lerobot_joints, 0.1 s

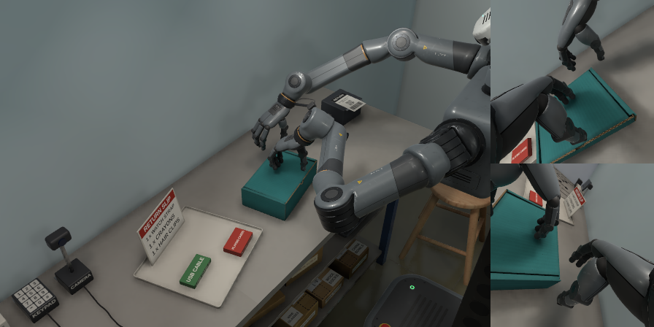R joints 98 16 -128 49 2 31 112, 667 124 99, 4 3 -100, 37 93 4, 69, tips 17 4 124, 27 89 125, 6 90 125, -16 88 121. L joints 39 68 -53 127 39 -78 77, 539 196 108, -9 -1 -100, -98 -16 9, 67, tips 17 -5 124, 27 -88 125, 6 -88 125, -16 -89 121. Torso joints 657. Camera -162 1241 1165, 50 -58 -64, -78 -62 -4
{"right_j1.pos": 98.1, "right_j2.pos": 16.4, "right_j3.pos": -128.4, "right_j4.pos": 48.7, "right_j5.pos": 2.0, "right_j6.pos": 30.9, "right_j7.pos": 111.7, "right_grip.pos": 72, "right_thumb_x.pos": 17.0, "right_thumb_y.pos": 3.7, "right_thumb_z.pos": 124.0, "right_index_x.pos": 27.4, "right_index_y.pos": 88.8, "right_index_z.pos": 125.0, "right_middle_x.pos": 5.6, "right_middle_y.pos": 89.8, "right_middle_z.pos": 124.8, "right_ring_x.pos": -16.3, "right_ring_y.pos": 88.2, "right_ring_z.pos": 120.8, "left_j1.pos": 39.4, "left_j2.pos": 68.4, "left_j3.pos": -53.4, "left_j4.pos": 126.7, "left_j5.pos": 39.3, "left_j6.pos": -78.0, "left_j7.pos": 76.9, "left_grip.pos": 70, "left_thumb_x.pos": 16.7, "left_thumb_y.pos": -4.5, "left_thumb_z.pos": 123.7, "left_index_x.pos": 27.3, "left_index_y.pos": -88.2, "left_index_z.pos": 124.9, "left_middle_x.pos": 5.6, "left_middle_y.pos": -87.6, "left_middle_z.pos": 124.8, "left_ring_x.pos": -16.3, "left_ring_y.pos": -88.6, "left_ring_z.pos": 121.0, "t1.pos": 657.1}

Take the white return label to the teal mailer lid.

{"right_j1.pos": 98.0, "right_j2.pos": 29.1, "right_j3.pos": -122.4, "right_j4.pos": 67.7, "right_j5.pos": -5.9, "right_j6.pos": 15.8, "right_j7.pos": 113.5, "right_grip.pos": 52, "right_thumb_x.pos": 17.0, "right_thumb_y.pos": 13.6, "right_thumb_z.pos": 124.0, "right_index_x.pos": 26.4, "right_index_y.pos": 77.8, "right_index_z.pos": 125.0, "right_middle_x.pos": 5.6, "right_middle_y.pos": 77.7, "right_middle_z.pos": 124.8, "right_ring_x.pos": -15.3, "right_ring_y.pos": 76.1, "right_ring_z.pos": 120.8, "left_j1.pos": 37.5, "left_j2.pos": 73.0, "left_j3.pos": -50.5, "left_j4.pos": 128.8, "left_j5.pos": 40.5, "left_j6.pos": -72.2, "left_j7.pos": 73.5, "left_grip.pos": 48, "left_thumb_x.pos": 16.7, "left_thumb_y.pos": -15.9, "left_thumb_z.pos": 123.7, "left_index_x.pos": 26.3, "left_index_y.pos": -77.0, "left_index_z.pos": 124.9, "left_middle_x.pos": 5.6, "left_middle_y.pos": -75.4, "left_middle_z.pos": 124.9, "left_ring_x.pos": -15.3, "left_ring_y.pos": -76.3, "left_ring_z.pos": 121.0, "t1.pos": 657.2}
